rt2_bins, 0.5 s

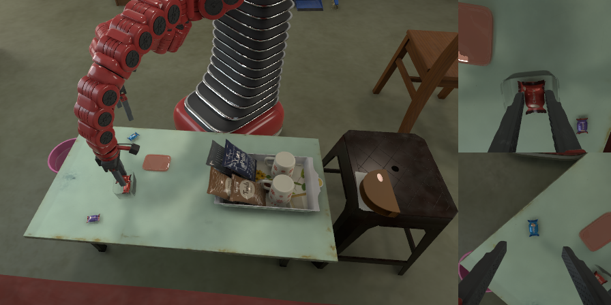R 509 -8 149, 2 1 -100, 0 100 1, 80. L 648 206 80, 0 0 -100, 52 85 0, 30. Camera 699 818 870, -40 -46 -79, -76 65 0

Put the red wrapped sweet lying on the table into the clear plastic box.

0 128 128 128 128 128 128 0 129 125 128 128 128 128 179
